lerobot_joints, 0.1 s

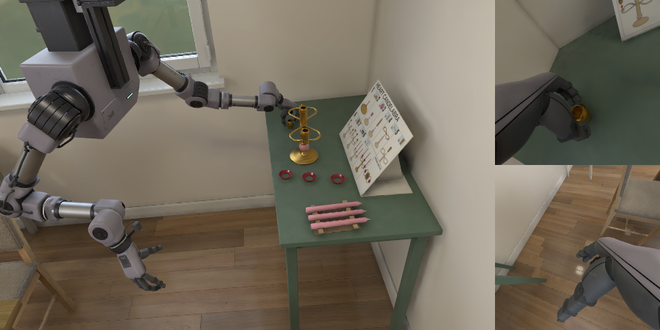R joints -46 12 132 0 -60 100, 242 -297 70, 36 55 -75, 26 -84 -48, 96, tips 15 -12 123, 26 105 124, 5 106 125, -16 106 122, -40 102 103. L joints 18 31 56 7 -47 39, 511 624 33, 0 0 -100, -70 -71 0, 51, tips 15 -14 124, 23 -80 125, 5 -80 125, -11 -40 66, -27 -38 59. Torso joints 520. Base. Camera 784 -922 1033, -25 74 -62, 97 24 -10
{"right_j1.pos": -45.9, "right_j2.pos": 11.8, "right_j3.pos": 132.0, "right_j4.pos": 0.0, "right_j5.pos": -60.1, "right_j6.pos": 100.0, "right_grip.pos": 100, "right_thumb_x.pos": 15.0, "right_thumb_y.pos": -12.1, "right_thumb_z.pos": 123.1, "right_index_x.pos": 25.9, "right_index_y.pos": 105.4, "right_index_z.pos": 124.4, "right_middle_x.pos": 5.0, "right_middle_y.pos": 106.4, "right_middle_z.pos": 125.3, "right_ring_x.pos": -16.1, "right_ring_y.pos": 106.2, "right_ring_z.pos": 121.7, "right_little_x.pos": -39.7, "right_little_y.pos": 102.0, "right_little_z.pos": 103.2, "left_j1.pos": 17.9, "left_j2.pos": 31.1, "left_j3.pos": 56.1, "left_j4.pos": 7.1, "left_j5.pos": -47.2, "left_j6.pos": 39.0, "left_grip.pos": 53, "left_thumb_x.pos": 15.3, "left_thumb_y.pos": -14.1, "left_thumb_z.pos": 124.4, "left_index_x.pos": 23.5, "left_index_y.pos": -79.8, "left_index_z.pos": 125.4, "left_middle_x.pos": 5.0, "left_middle_y.pos": -80.1, "left_middle_z.pos": 125.2, "left_ring_x.pos": -11.3, "left_ring_y.pos": -40.2, "left_ring_z.pos": 65.6, "left_little_x.pos": -27.1, "left_little_y.pos": -37.7, "left_little_z.pos": 59.3, "t1.pos": 520.3, "forward.pos": 0.0, "left.pos": 0.0, "turn_left.pos": 0.0}

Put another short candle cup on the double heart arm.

{"right_j1.pos": -45.9, "right_j2.pos": 11.8, "right_j3.pos": 132.0, "right_j4.pos": 0.0, "right_j5.pos": -60.1, "right_j6.pos": 100.0, "right_grip.pos": 100, "right_thumb_x.pos": 15.0, "right_thumb_y.pos": -12.0, "right_thumb_z.pos": 123.1, "right_index_x.pos": 25.9, "right_index_y.pos": 105.4, "right_index_z.pos": 124.4, "right_middle_x.pos": 5.0, "right_middle_y.pos": 106.3, "right_middle_z.pos": 125.3, "right_ring_x.pos": -16.1, "right_ring_y.pos": 106.2, "right_ring_z.pos": 121.8, "right_little_x.pos": -39.7, "right_little_y.pos": 102.0, "right_little_z.pos": 103.2, "left_j1.pos": 17.8, "left_j2.pos": 31.1, "left_j3.pos": 56.1, "left_j4.pos": 7.0, "left_j5.pos": -47.2, "left_j6.pos": 39.1, "left_grip.pos": 48, "left_thumb_x.pos": 15.3, "left_thumb_y.pos": -17.6, "left_thumb_z.pos": 124.4, "left_index_x.pos": 23.5, "left_index_y.pos": -76.3, "left_index_z.pos": 125.4, "left_middle_x.pos": 5.0, "left_middle_y.pos": -76.6, "left_middle_z.pos": 125.2, "left_ring_x.pos": -11.4, "left_ring_y.pos": -40.2, "left_ring_z.pos": 65.7, "left_little_x.pos": -27.2, "left_little_y.pos": -37.5, "left_little_z.pos": 59.2, "t1.pos": 520.3, "forward.pos": 0.1, "left.pos": 0.1, "turn_left.pos": 0.0}
